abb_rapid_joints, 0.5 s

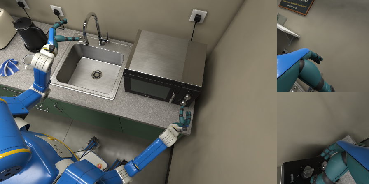R joints 15 14 21 99 20 -56 122, 683 -396 192, 93 36 0, 23 -60 -76, 66, tips 15 7 124, 21 87 126, 4 87 125. L joints 31 28 4 137 -9 -89 98, 581 288 488, 94 -26 -22, -30 -93 -20, 96, tips 15 12 123, 21 -106 124, 4 -106 125. Torso joints 761. Base. Camera 231 -354 1170, 36 23 -90, 58 -81 2
T_ROB_R: MoveAbsJ [15.2,13.7,21.4,99.3,20.0,-56.1,121.9], vmax, fine, tool0;
T_ROB_R: g_MoveTo 65.5;
T_ROB_R: Set_thumb [15.1,6.9,124.4];
T_ROB_R: Set_index [21.1,87.3,125.7];
T_ROB_R: Set_middle [4.2,87.4,125.1];
T_ROB_L: MoveAbsJ [31.1,27.9,4.0,137.5,-9.1,-89.4,97.9], vmax, fine, tool0;
T_ROB_L: g_MoveTo 96.0;
T_ROB_L: Set_thumb [15.1,11.9,123.1];
T_ROB_L: Set_index [21.2,-105.6,124.2];
T_ROB_L: Set_middle [4.1,-106.2,125.3];
Set_torso [760.9];
Set_base [0.0,0.0,0.0];

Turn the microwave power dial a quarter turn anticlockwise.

T_ROB_R: MoveAbsJ [25.6,12.4,20.6,87.5,16.0,-54.1,123.8], vmax, fine, tool0;
T_ROB_R: g_MoveTo 31.3;
T_ROB_R: Set_thumb [15.2,24.7,124.6];
T_ROB_R: Set_index [21.1,71.7,125.8];
T_ROB_R: Set_middle [4.2,70.8,125.2];
T_ROB_L: MoveAbsJ [31.1,27.9,4.0,137.7,-9.1,-89.6,97.8], vmax, fine, tool0;
Set_base [0.0,0.2,0.0];
